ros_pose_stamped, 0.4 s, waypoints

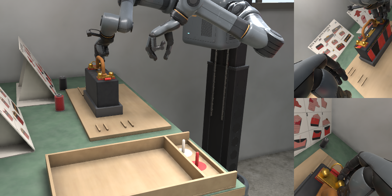R 622 -138 192, 0 -2 -100, -25 -97 2, 8, tips 13 33 123, 25 59 124, 6 55 124, -14 43 56. L 599 266 289, -1 1 -100, -82 57 1, 22, tips 17 -27 124, 25 -66 125, 6 -66 125, -13 -41 66. Base. Camera 1334 1163 519, -57 -76 -32, -80 60 1
right_pose: {position: {x: 0.6221, y: -0.1376, z: 0.1923}, orientation: {x: 0.992, y: -0.128, z: -0.001, w: 0.009}}
right_gripper: {position: 0.0076}
right_thumb: {thumb_x: 0.0132, thumb_y: 0.0326, thumb_z: 0.1225}
right_index: {index_x: 0.0246, index_y: 0.0586, index_z: 0.1244}
right_middle: {middle_x: 0.0056, middle_y: 0.0548, middle_z: 0.1241}
right_ring: {ring_x: -0.0135, ring_y: 0.0426, ring_z: 0.0565}
left_pose: {position: {x: 0.5988, y: 0.2663, z: 0.2886}, orientation: {x: 0.463, y: -0.886, z: -0.005, w: 0.001}}
left_gripper: {position: 0.0224}
left_thumb: {thumb_x: 0.0165, thumb_y: -0.0274, thumb_z: 0.1238}
left_index: {index_x: 0.0253, index_y: -0.0662, index_z: 0.1251}
left_middle: {middle_x: 0.0056, middle_y: -0.0665, middle_z: 0.1248}
left_ring: {ring_x: -0.0131, ring_y: -0.0405, ring_z: 0.0663}
base: {forward: 0.0000, left: 0.0000, turn_left: 0.000}

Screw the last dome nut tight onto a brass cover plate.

right_pose: {position: {x: 0.6240, y: -0.1379, z: 0.1912}, orientation: {x: 0.991, y: -0.130, z: -0.001, w: 0.006}}
right_gripper: {position: 0.0083}
right_thumb: {thumb_x: 0.0127, thumb_y: 0.0314, thumb_z: 0.1226}
right_index: {index_x: 0.0246, index_y: 0.0600, index_z: 0.1245}
right_middle: {middle_x: 0.0056, middle_y: 0.0558, middle_z: 0.1239}
right_ring: {ring_x: -0.0134, ring_y: 0.0422, ring_z: 0.0568}
left_pose: {position: {x: 0.5995, y: 0.2661, z: 0.2882}, orientation: {x: 0.463, y: -0.886, z: -0.005, w: 0.001}}
left_gripper: {position: 0.0226}
left_thumb: {thumb_x: 0.0165, thumb_y: -0.0276, thumb_z: 0.1238}
left_index: {index_x: 0.0254, index_y: -0.0661, index_z: 0.1243}
left_middle: {middle_x: 0.0056, middle_y: -0.0668, middle_z: 0.1246}
left_ring: {ring_x: -0.0133, ring_y: -0.0405, ring_z: 0.0664}
